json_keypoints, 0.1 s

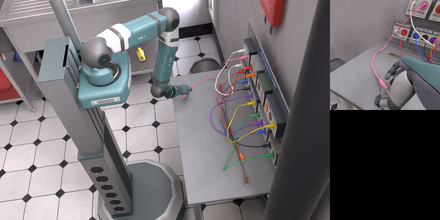R 356 246 32, -2 48 -88, 100 3 0, 13, tips 17 27 106, 18 67 107, 6 43 75. Camera 326 -975 1359, -4 64 -76, 99 -9 -13
{"arm": {"points": [358.3, 187.6, 137.0, 340.1, 245.0, 31.9, 372.9, 246.1, 32.0], "thumb": [17.0, 27.5, 106.1], "index": [17.5, 67.2, 107.4], "middle": [6.0, 43.5, 74.5]}}

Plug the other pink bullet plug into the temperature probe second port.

{"arm": {"points": [373.2, 193.9, 126.0, 354.9, 251.1, 20.9, 387.7, 252.2, 20.9], "thumb": [17.1, 27.6, 106.2], "index": [17.5, 66.8, 107.9], "middle": [6.0, 43.9, 74.5]}}
